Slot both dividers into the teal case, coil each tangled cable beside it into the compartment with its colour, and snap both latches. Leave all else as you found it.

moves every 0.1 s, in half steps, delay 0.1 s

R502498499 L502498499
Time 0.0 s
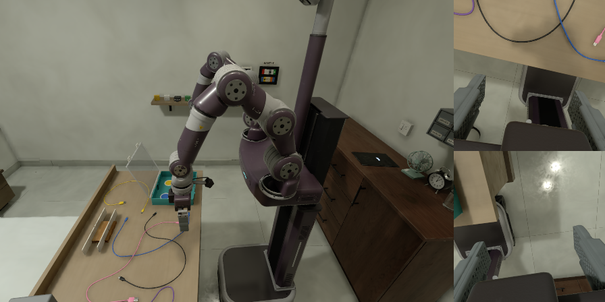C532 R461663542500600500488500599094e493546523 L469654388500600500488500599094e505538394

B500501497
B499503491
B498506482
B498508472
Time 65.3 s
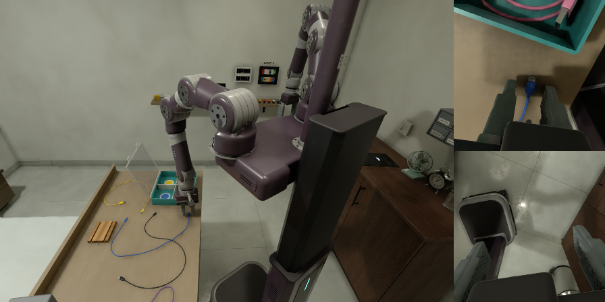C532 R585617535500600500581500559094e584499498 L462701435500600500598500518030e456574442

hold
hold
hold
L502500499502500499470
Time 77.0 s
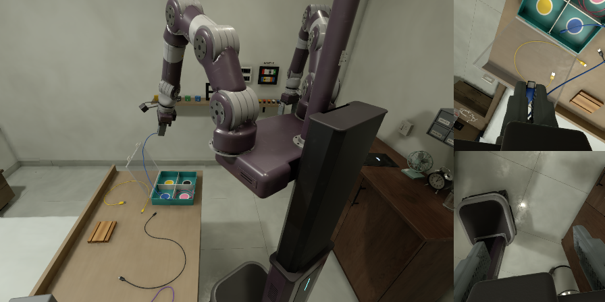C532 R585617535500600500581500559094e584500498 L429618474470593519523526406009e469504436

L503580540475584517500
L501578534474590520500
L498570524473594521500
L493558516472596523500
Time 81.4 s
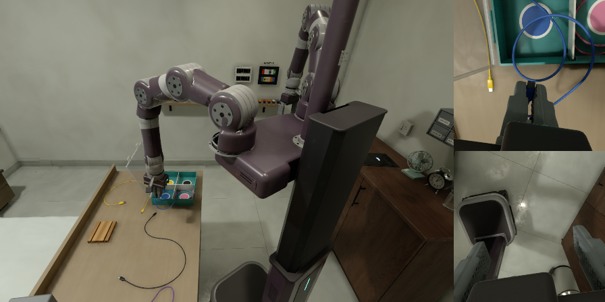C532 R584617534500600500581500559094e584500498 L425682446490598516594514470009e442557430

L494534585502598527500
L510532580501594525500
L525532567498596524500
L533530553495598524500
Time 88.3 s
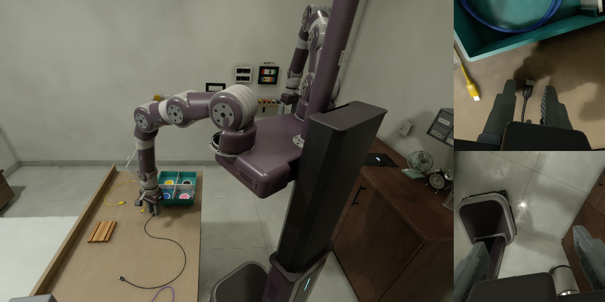C532 R584617534500600500581500559094e584500498 L423701434500600500590500455030e439575426

L502510499
L502502499
hold
hold
L501498497502500499470
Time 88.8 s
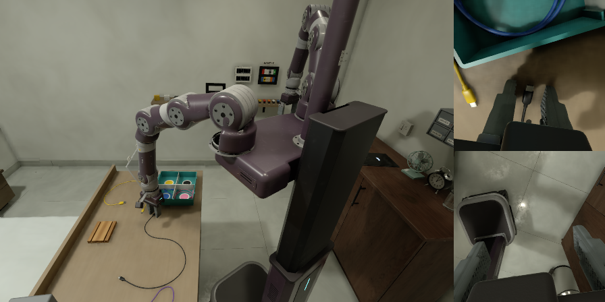C532 R584617534500600500581500559094e584500498 L423703434500600500590500455030e440578426

hold
hold
hold
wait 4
L500500500
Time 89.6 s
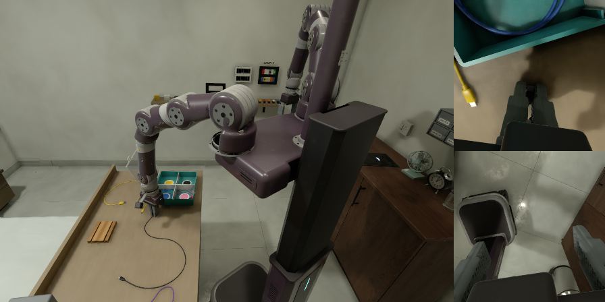C532 R584617534500600500581500559094e584500498 L423703434500600500590500455009e440578425

hold
hold
L502474499499496498500
L501446497498488497500
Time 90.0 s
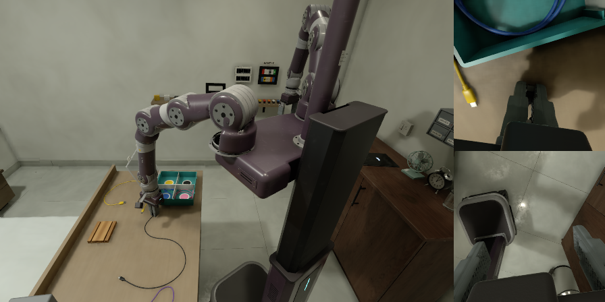C532 R584617534500600500581500559094e584500498 L423701434500600500590500456009e440576426

L495418487499456494500
L488398475499422491500
L485390470498402489500
L484388468500390488500
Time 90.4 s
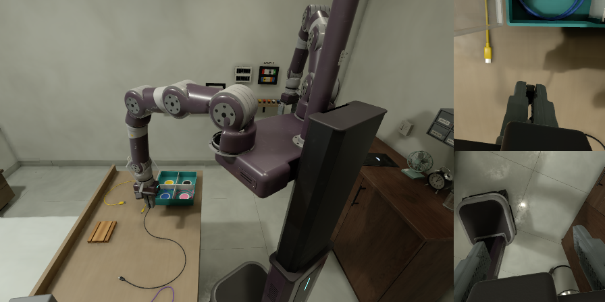C532 R584617535500600500581500559094e584500498 L421683431504600501600496496009e435562424

L485392467501388490500
L484390468502386492500
L484390468503386494500
L484392468505386493500
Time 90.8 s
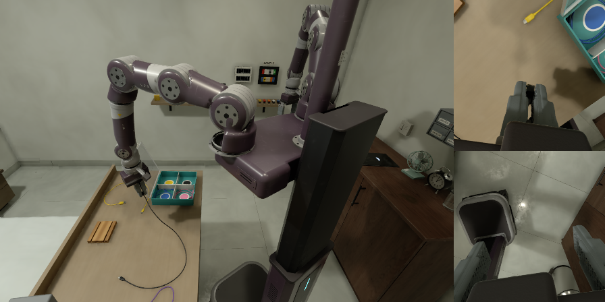C532 R584617534500600500581500559094e584500498 L417657424506599509560489579009e432533412

L484390468506386494500
L483388466507386496500
L484390465511388496500
L485390467514388496500
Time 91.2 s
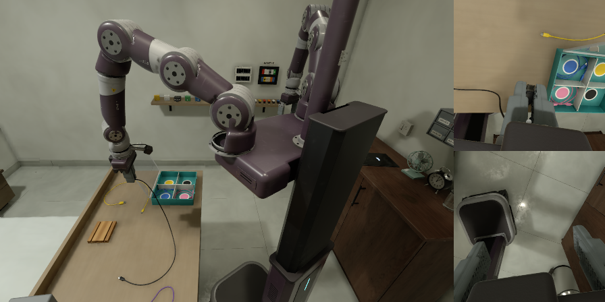C532 R584617534500600500581500559094e584500498 L413636417498599517489483598009e436516405

L484390468518388499500
L483388466521388500500
L482386464526390501500
L480386465529390502500
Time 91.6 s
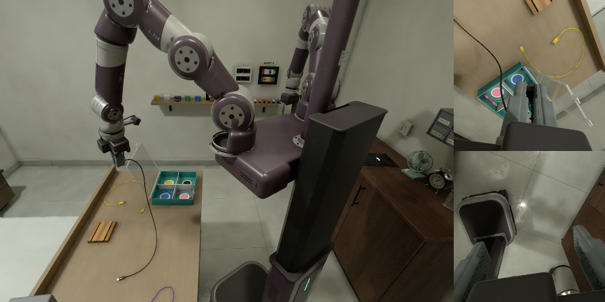C532 R584617534500600500581500559094e584500498 L408608409478595523416470545009e453492393

L481386467534392503500
L480384465541394506500
L478382466546396508500
L479382468551400507500
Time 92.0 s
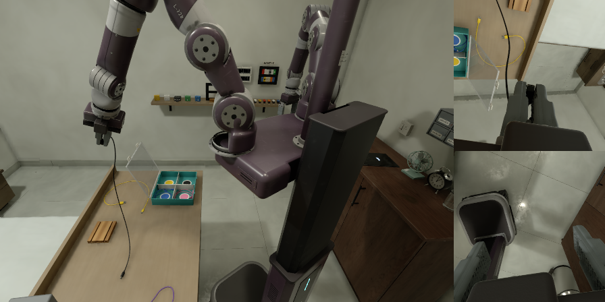C532 R584617534500600500581500559094e584500498 L405586403458587524411464472009e467481390

L486392476557404506500
L492406482560408504500
L496420489564416502500
L498430492568420502500
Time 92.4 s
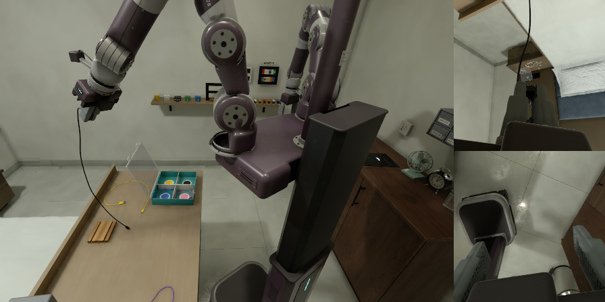C532 R585617534500600500581500559094e584500498 L402564399437575521457489410009e486474388

L497432495572424500500
L499432498574428501500
L501432502577432501500
L500432512581438499500
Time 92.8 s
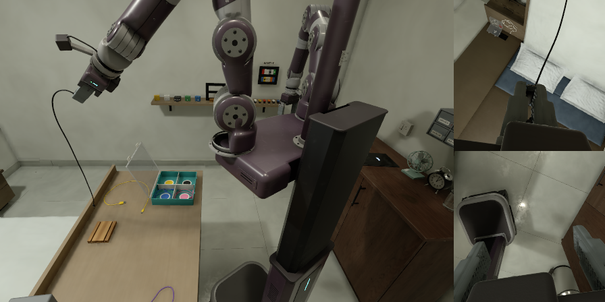C532 R584617534500600500581500559094e584500498 L402549398424562519511542410009e499471389

L501432550581454497500
L502434591580468495500
L511434626578482491500
L523434646576494491500
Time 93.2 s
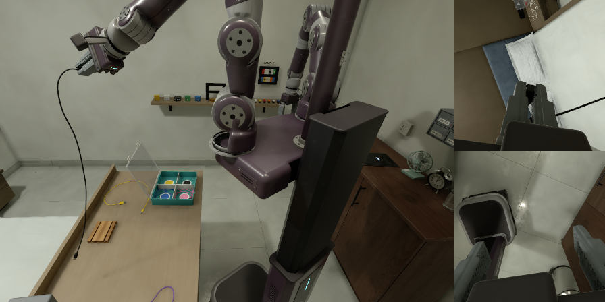C532 R585617534500600500581500559094e584500498 L402534412418549527536584459009e508471389

L537434654573502485500
L549438655568508481500
L562458654559512475500
L574482647547516470500
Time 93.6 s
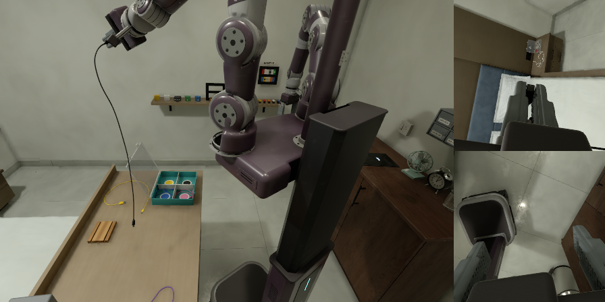C532 R585617535500600500581500559094e584500498 L410520446423538551547588506009e511471387

L588496643538522466500
L601504640532524467500
L614504632524528470500
L624504622517530474500
